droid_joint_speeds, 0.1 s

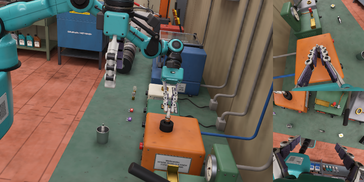R joints 2 18 104 0 90 -2, 562 -192 437, 0 0 -100, 0 -100 0, 116. L joints 8 69 120 45 96 -96, 740 95 217, 0 -71 -70, -100 0 0, 10. Torso joints 372. Camera 641 -794 693, -3 90 -43, 99 8 10

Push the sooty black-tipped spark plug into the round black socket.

[0.00, 0.00, 0.00, 0.00, 0.00, 0.00, 0.00, 0.00, 0.04, 0.04, 0.00, 0.00, 0.00, 1.00, 0.000]
